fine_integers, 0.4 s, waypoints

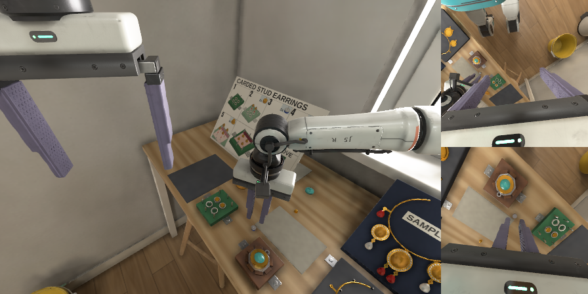R 448 -138 61, 0 0 -100, 50 86 0, 23. L 369 111 343, 0 0 -100, 0 100 0, 128. Base. Camera 157 -9 516, 80 -9 -60, -11 -99 0
44826,-13820,6111,8183,30286,-15,2320,36949,11082,34337,-10,31412,-2,12800,0,0,0

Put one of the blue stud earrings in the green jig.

44849,-13866,1607,8210,30377,-47,2320,36940,11057,34341,-4,31411,7,12800,-2,-3,1
